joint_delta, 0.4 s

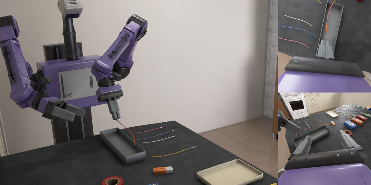R joints 163 9 -5 122 114 -56 42, 553 -151 158, 62 71 -33, 78 -58 22, 94. L joints 146 10 49 109 91 58 68, 512 19 101, 52 0 -85, 0 -100 0, 3. Torso joints 602. Camera 1538 -418 503, -85 45 -27, 48 87 -6

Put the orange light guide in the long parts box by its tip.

R500500500500501501500500 L511471519519501520562497
